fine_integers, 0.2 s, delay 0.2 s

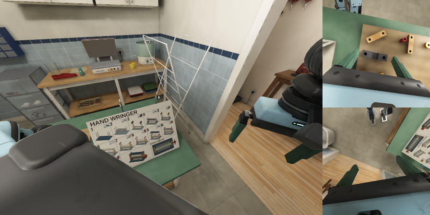R 346 -116 1193, 0 0 -100, 0 100 0, 110. L 55 497 906, -36 -36 -86, -72 69 0, 94. Base. Head 27 40. Camera 107 39 1439, 68 35 -64, 45 -89 0
34641,-11582,119298,-16,-31411,-8,11000,5533,49653,90584,10321,-24243,2758,9368,0,0,0,4713,6973

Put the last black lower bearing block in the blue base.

34613,-11605,119282,-18,-31409,-8,11000,5539,49343,89417,10357,-24278,2757,9368,21,-16,0,4711,6965
